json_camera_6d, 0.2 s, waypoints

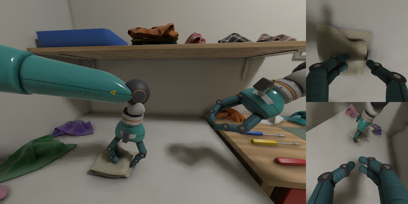R 186 60 300, -80 53 29, -22 -70 68, 7, tips 0 -13 145, 12 12 146, -12 11 147. L -91 191 345, -21 93 32, 97 25 -8, 41, tips 0 30 145, 12 -29 147, -12 -28 147. Base. Head 3 17. Camera 1085, 0 -96 -30
{"right": {"position": [0.186, 0.060, 0.300], "rotation": [-0.562, -0.479, -0.675, -0.215, -0.703, 0.678], "gripper": 0.007, "thumb": [0.000, -0.013, 0.145], "index": [0.012, 0.012, 0.146], "middle": [-0.012, 0.011, 0.147]}, "left": {"position": [-0.091, 0.191, 0.345], "rotation": [0.156, -0.290, 0.944, 0.966, 0.246, -0.085], "gripper": 0.041, "thumb": [0.000, 0.030, 0.145], "index": [0.012, -0.029, 0.147], "middle": [-0.012, -0.028, 0.147]}, "base": [0.000, 0.000, 0.000], "head": [0.052, 0.300]}

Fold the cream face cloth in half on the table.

{"right": {"position": [0.186, 0.060, 0.300], "rotation": [-0.562, -0.478, -0.675, -0.216, -0.704, 0.677], "gripper": 0.006, "thumb": [0.000, -0.013, 0.146], "index": [0.012, 0.011, 0.147], "middle": [-0.012, 0.011, 0.147]}, "left": {"position": [-0.092, 0.195, 0.346], "rotation": [0.157, -0.289, 0.944, 0.966, 0.246, -0.085], "gripper": 0.041, "thumb": [0.000, 0.030, 0.145], "index": [0.012, -0.029, 0.147], "middle": [-0.012, -0.028, 0.147]}, "base": [0.001, 0.000, 0.000], "head": [0.054, 0.301]}
